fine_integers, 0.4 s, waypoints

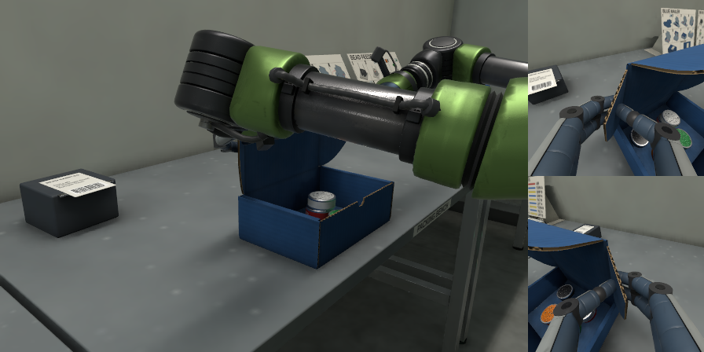R 627 -135 176, 75 48 -45, 55 -84 3, 0, tips 0 -7 143, 12 6 145, -12 8 145. L 629 131 175, 75 -48 -45, -55 -84 -3, 0, tips 0 7 142, 12 -5 145, -12 -8 145. Base. Camera 196 594 317, 61 -73 -30, -76 -65 1
62699,-13469,17569,-23592,-7206,-14562,0,0,-690,14283,1151,581,14540,-1151,804,14535,62931,13104,17534,23569,-7256,14561,0,0,726,14184,1152,-508,14487,-1151,-828,14456,0,0,0

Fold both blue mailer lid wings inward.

60822,-11556,17005,-24617,-3417,-17272,0,0,1510,12960,1152,-1579,13423,-1151,-1270,13525,61040,11125,16973,24608,-3402,17269,0,0,-1239,13076,1152,1591,13360,-1151,877,13612,-12,0,-1
